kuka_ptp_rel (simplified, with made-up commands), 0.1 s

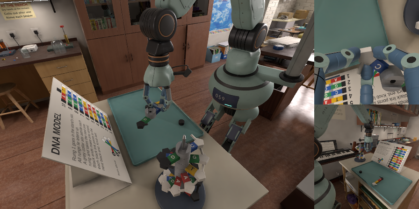R joints 4 19 100 3 48 -30, 480 -31 203, 4 2 -100, 91 42 5, 18, tips 0 -18 146, 16 9 147, -13 8 146. Torso joints 215. Base. Camera 754 290 520, -51 -62 -60, -75 66 -5

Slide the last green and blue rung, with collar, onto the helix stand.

PTP_REL {A1 -2.36, A2 -0.13, A3 -2.19, A4 -0.43, A5 2.36, A6 0.69}
GRIP(3.5)
